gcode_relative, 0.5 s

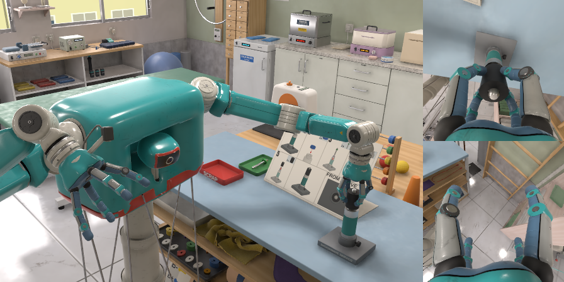R 350 -353 446, 74 20 -64, -2 -95 -31, 126, tips 0 -73 123, 72 0 123, 0 72 123, -72 0 123. L 545 393 186, 0 -1 -100, 68 73 -1, 35, tips 0 25 123, 24 0 123, 0 -24 123, -25 0 122. Base. Camera 906 -789 869, -56 73 -39, 79 61 0

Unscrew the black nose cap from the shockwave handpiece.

T2 G91 G1 X0.5 Y-0.4 Z-0.9 A0.0 B-0.1 C63.2 S20.4
